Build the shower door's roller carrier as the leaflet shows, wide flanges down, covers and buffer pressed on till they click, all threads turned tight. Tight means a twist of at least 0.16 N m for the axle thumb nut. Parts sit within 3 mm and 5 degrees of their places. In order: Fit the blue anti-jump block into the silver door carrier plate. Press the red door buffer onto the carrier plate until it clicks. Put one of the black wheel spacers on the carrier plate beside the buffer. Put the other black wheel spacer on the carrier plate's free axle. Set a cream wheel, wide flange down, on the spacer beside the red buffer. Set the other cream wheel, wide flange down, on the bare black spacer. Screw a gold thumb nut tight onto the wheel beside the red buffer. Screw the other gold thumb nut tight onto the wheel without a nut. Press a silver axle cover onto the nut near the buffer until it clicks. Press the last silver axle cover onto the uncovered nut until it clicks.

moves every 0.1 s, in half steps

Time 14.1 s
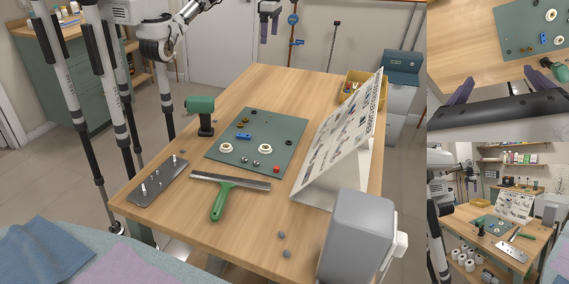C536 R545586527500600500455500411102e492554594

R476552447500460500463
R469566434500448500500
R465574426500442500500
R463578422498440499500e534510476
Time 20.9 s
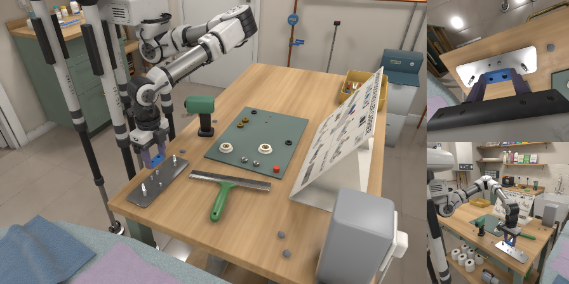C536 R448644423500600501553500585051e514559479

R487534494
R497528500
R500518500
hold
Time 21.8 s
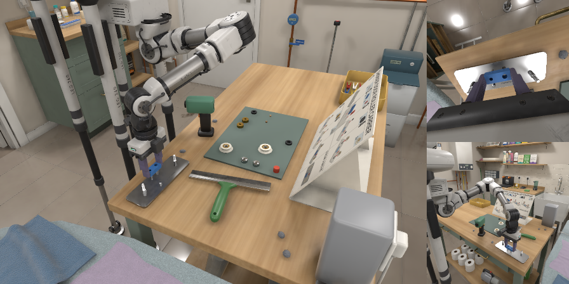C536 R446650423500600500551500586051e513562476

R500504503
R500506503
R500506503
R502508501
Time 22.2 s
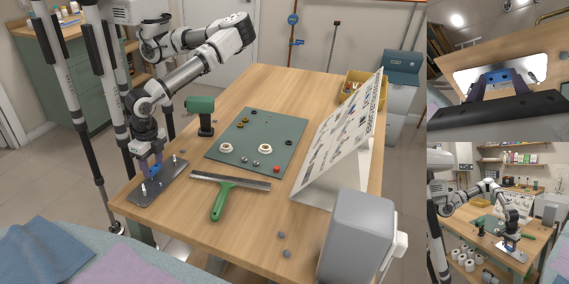C536 R446651423500600500551500586051e513563476

R500510500
R500510500
R500510500
R500510500
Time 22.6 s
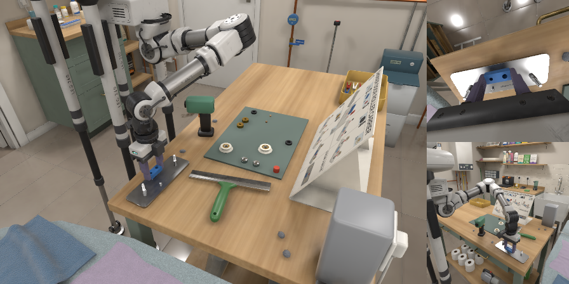C536 R446654423500600500551500586051e513564475

R500510500
R500510500
R500510500
R500510500
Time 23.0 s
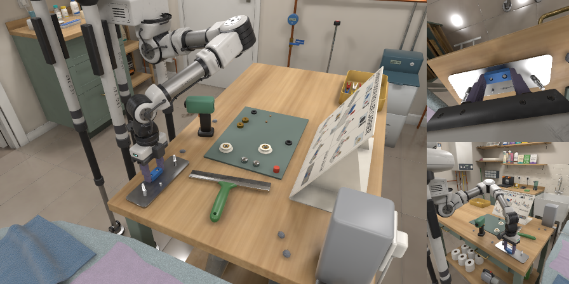C536 R446656423500600500551500586051e513565475

R500508500
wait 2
R500502500500500500510
R500502500500500500509
hold
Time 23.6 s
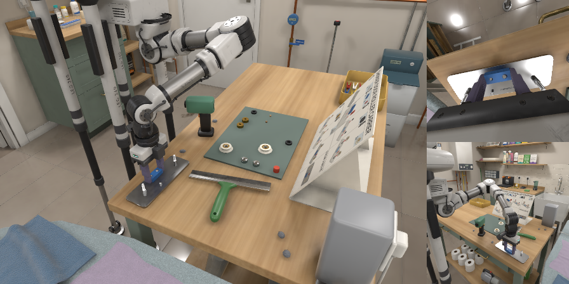C536 R446656423500600500551500586051e513565475

hold
hold
hold
R500496500
R500488500
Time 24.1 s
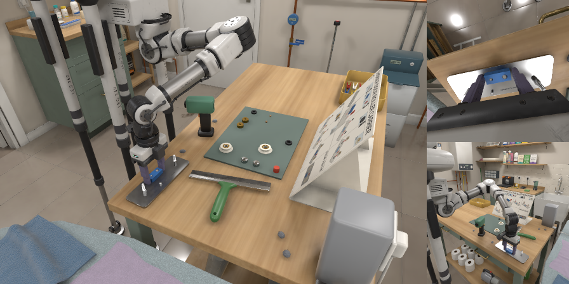C536 R446656423500600500551500586060e513565475

R500474500
R500456500
R507446501500506500500
R520444501500514500500
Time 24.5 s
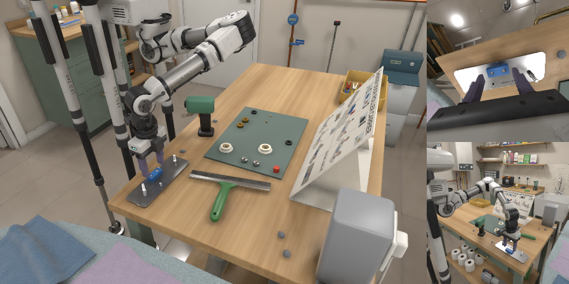C536 R447648423500600500552500585060e513561477

R541454500500530500471
R568468501500550500500
R590484503502566501500
R606494503500578500500
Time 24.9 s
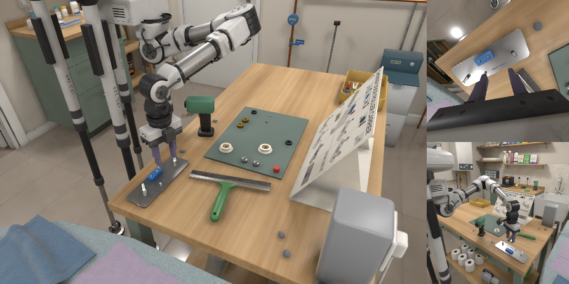C536 R460641424500600500577500564037e519560488

R611500502500584500500
R614502502501584498500
R614502502501586498500
R614500502500586500500
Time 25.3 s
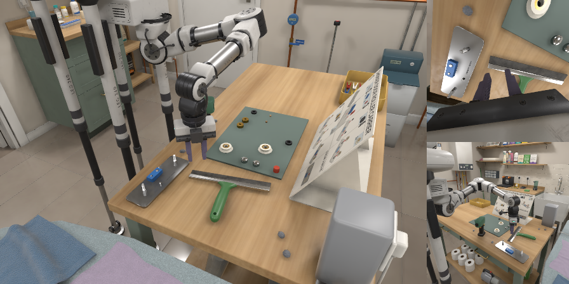C536 R483641424500600501600500509031e526565501

R614500502500586500500
R613502503498586499500
R611508502498586499500
R611514502501586498500
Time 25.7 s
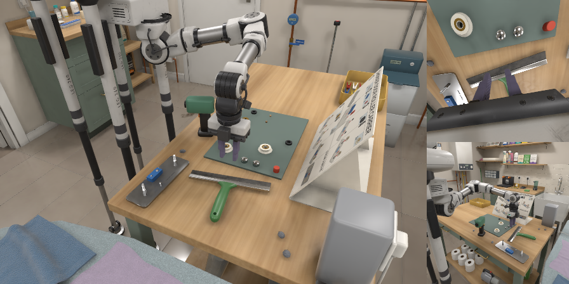C536 R507642425499600500586501450031e530571511

R611522502501586498500
R610530501498586499500
R603532503498580499500
R593530503501572498500
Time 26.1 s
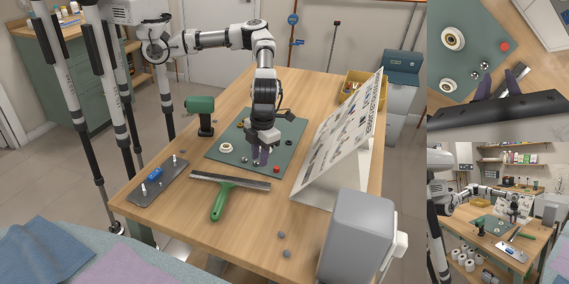C536 R529647425499600500543500410031e531578515

R571522501501558498500
R546516501500540500500
R526508500498522499500
hold
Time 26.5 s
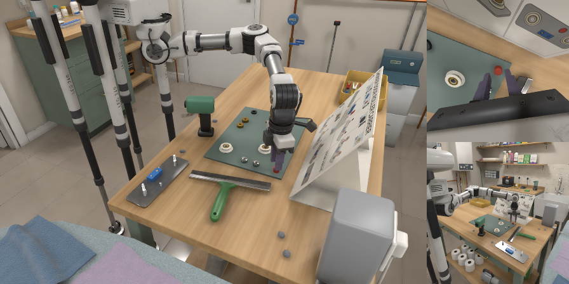C536 R540651426499600500513500401031e532581514

hold
hold
R500500500
hold
R500504500
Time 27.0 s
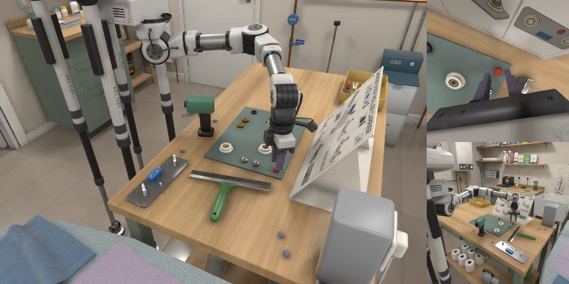C536 R541651426500600500512500401031e532581514

R500510500
R500518500
R498524499
R498522499
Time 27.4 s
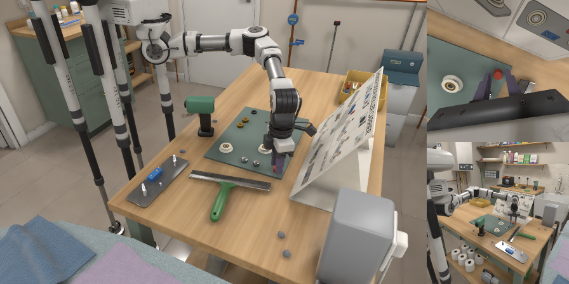C536 R541655425500600500512500401031e532583514

R500514500
R500506500
hold
R500500500500500500469
hold
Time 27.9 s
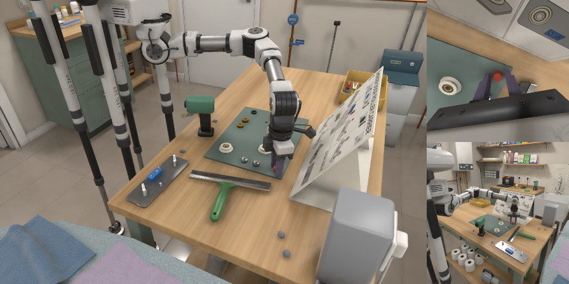C536 R541656425500600500512500401031e532584514

hold
hold
hold
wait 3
R500492500
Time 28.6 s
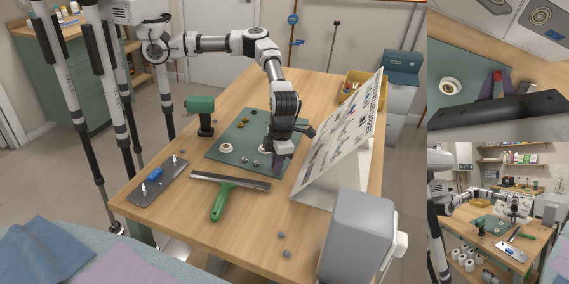C536 R541656425500600500513500401018e532584514

R500482500
R500464500
R496450499500502500500
R484444497500508500500
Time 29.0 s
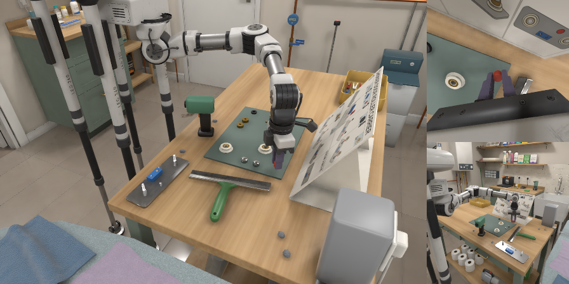C536 R540649425500600500512500401018e532580515

R470450496500516500500
R445464492500528500500
R419478489502540501500
R400490487502550501500
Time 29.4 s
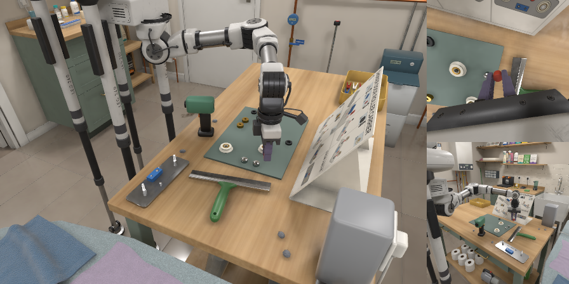C536 R530641424500600500493500400018e531576514

R393498486500554500500
R389500485500556500500
R387500484500558500500
R387500484502558501500
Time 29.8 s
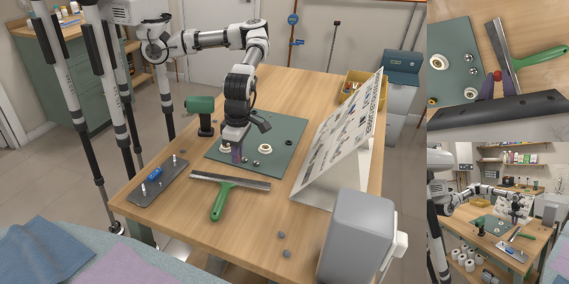C536 R507641421500600500454500411018e530575507

R389500485502558501500
R389500485500556500500
R389500485499556502500
R387500484499556502500
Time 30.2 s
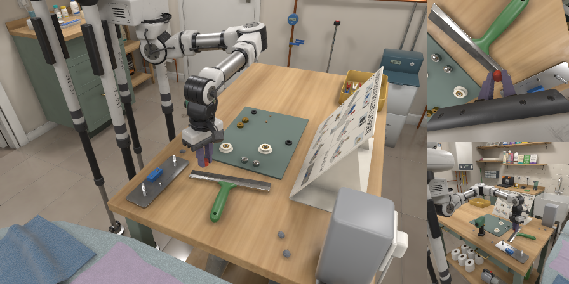C536 R483641417500600500422500437018e526575496

R389502485500556500500
R392502485500556500500
R399506485502552501500
R418516488502542501500
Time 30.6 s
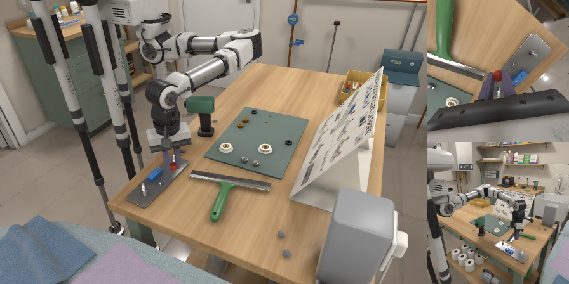C536 R461641414500600500404500473018e520576482

R439530492500530500500
R467540497499516502500e491528480
R486542499499508502500e496532489
R497534500
